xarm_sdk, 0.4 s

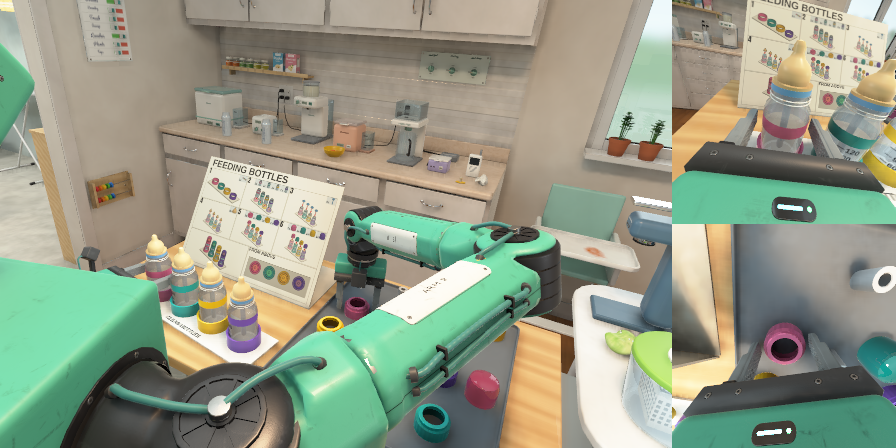R 657 -297 27, 0 0 -100, 1 -100 0, 70. L 611 163 67, 91 -40 -10, -41 -91 -1, 76. Base. Camera -109 -344 585, 90 13 -42, 17 -98 6
right.set_servo_cartesian([656.7, -296.8, 26.7, -179.8, 0.0, 0.7])
right.set_gripper_position(542)
left.set_servo_cartesian([611.3, 163.3, 66.7, -175.1, -84.5, -28.9])
left.set_gripper_position(587)
base.move(0.0, 0.0, 0.0)

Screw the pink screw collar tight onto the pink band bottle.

right.set_servo_cartesian([656.8, -296.6, 23.9, -179.8, -0.1, 0.7])
left.set_servo_cartesian([611.1, 163.4, 66.8, -175.5, -84.5, -28.5])
base.move(0.0, 0.1, 0.0)
